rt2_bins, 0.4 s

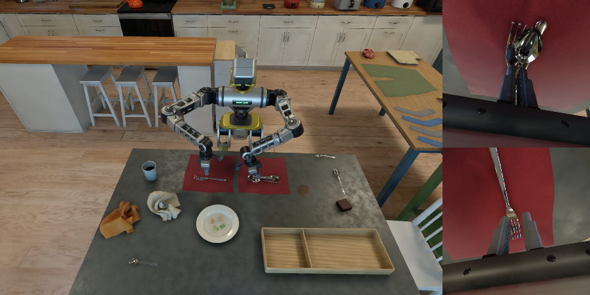R 453 -186 92, 0 -1 -100, 100 2 0, 20. L 419 120 34, -1 42 -91, -100 -1 0, 5. Base. Camera 1450 -19 1210, -73 -6 -68, -7 100 -1

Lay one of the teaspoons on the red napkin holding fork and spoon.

0 128 128 128 128 128 128 210 128 128 128 128 128 128 209 128 128 128
